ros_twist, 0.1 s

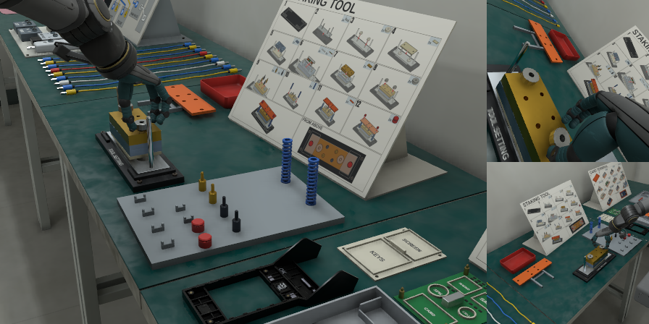R 439 8 89, 0 0 -100, 93 38 0, 36, tips 13 17 104, 17 64 105, 3 68 105. Base. Camera 176 -869 434, 42 81 -42, 89 -46 1

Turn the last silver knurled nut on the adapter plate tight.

twist: {linear: {x: -0.014, y: -0.011, z: 0.001}, angular: {x: -0.01, y: -0.02, z: 0.67}}
gripper: {position: 0.031}
thumb: {thumb_x: 0.001, thumb_y: 0.030, thumb_z: -0.011}
index: {index_x: -0.001, index_y: -0.023, index_z: -0.002}
middle: {middle_x: 0.000, middle_y: -0.010, middle_z: 0.000}
cmd_vel: {linear: {x: 0.000, y: 0.000}, angular: {z: 0.00}}
